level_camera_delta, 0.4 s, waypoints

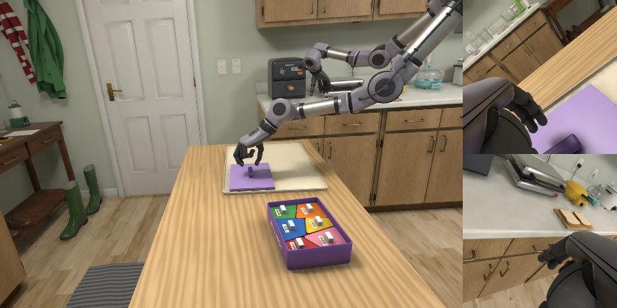R 470 296 1674, -4 100 4, 73 0 68, 96, tips 15 -12 123, 26 105 124, 5 106 125, -16 106 122, -40 102 103. L 40 411 982, -7 100 0, 100 7 -1, 38, tips 15 -20 124, 23 -73 125, 5 -73 125, -11 -40 66, -27 -38 60. Base. Camera 475, -2 36 93, 100 6 0

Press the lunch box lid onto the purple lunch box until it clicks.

R500500500 L500506500500500500496t500497500i500503500m500503500r500500500l500500500 B500500500
